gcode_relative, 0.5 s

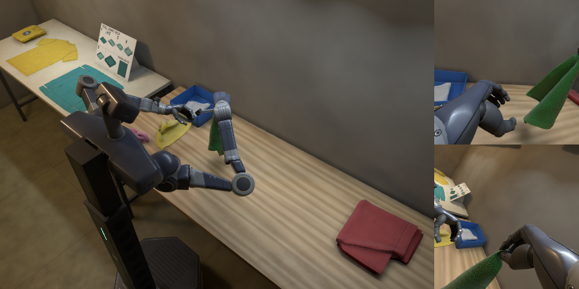R 528 -80 1203, 35 35 -87, 61 62 50, 0, tips 17 42 124, 24 56 127, 5 40 122, -13 47 122, -28 49 110. L 500 124 1028, 6 -83 -55, -99 0 -11, 38, tips 15 -21 124, 21 -73 125, 4 -75 125, -12 -72 122, -28 -74 109. Base. Camera -456 -1073 2305, 50 52 -69, 68 -73 -6

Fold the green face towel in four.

T2 G91 G1 X50.7 Y-51.5 Z6.7 A-7.2 B3.8 C-1.0 S28.9
T2 M100 (thumb) 0.1 -4.2 -0.6
T2 M100 (index) 0.0 2.1 0.1
T2 M100 (middle) 0.1 1.7 -0.2
